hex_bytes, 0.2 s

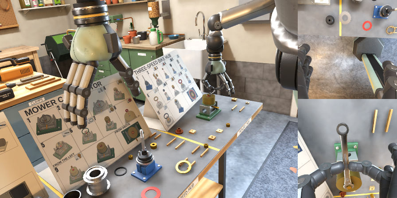R 270 436 1064, -4 99 -12, 78 -5 -63, 5, tips 0 -14 130, 23 79 144, 0 9 131, -23 77 145. L -100 175 426, 0 100 -1, 68 0 73, 126, tips 0 76 145, 23 -74 147, 0 -74 147, -23 -74 147. Base. Camera 535, -4 39 92, 99 11 0

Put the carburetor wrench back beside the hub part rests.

8117FD7F7800800800FFF8008107F28008008008007FF80C800800800800800800800800800000800800800800800800800800800800800800800800800
